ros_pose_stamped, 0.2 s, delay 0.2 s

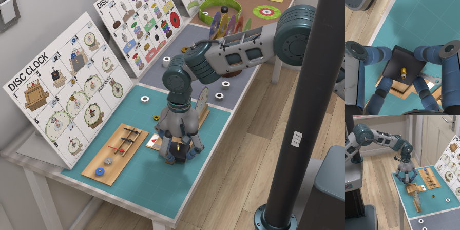R 86 492 70, 0 0 -100, 7 100 0, 55, tips 0 -35 157, 37 0 157, 0 39 157, -37 0 157. Base. Camera -579 80 920, 62 40 -68, 54 -84 -1
pose: {position: {x: 0.0856, y: 0.4921, z: 0.0703}, orientation: {x: -0.033, y: -0.999, z: -0.001, w: 0.000}}
gripper: {position: 0.0555}
thumb: {thumb_x: 0.0000, thumb_y: -0.0353, thumb_z: 0.1570}
index: {index_x: 0.0373, index_y: 0.0000, index_z: 0.1568}
middle: {middle_x: 0.0000, middle_y: 0.0392, middle_z: 0.1570}
ring: {ring_x: -0.0372, ring_y: 0.0000, ring_z: 0.1568}
base: {forward: 0.0000, left: 0.0000, turn_left: 0.000}

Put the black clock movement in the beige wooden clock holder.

pose: {position: {x: 0.1336, y: 0.5274, z: 0.0613}, orientation: {x: -0.121, y: -0.993, z: -0.001, w: -0.002}}
gripper: {position: 0.0406}
thumb: {thumb_x: 0.0000, thumb_y: -0.0276, thumb_z: 0.1548}
index: {index_x: 0.0256, index_y: 0.0000, index_z: 0.1535}
middle: {middle_x: 0.0000, middle_y: 0.0278, middle_z: 0.1536}
ring: {ring_x: -0.0254, ring_y: 0.0000, ring_z: 0.1534}
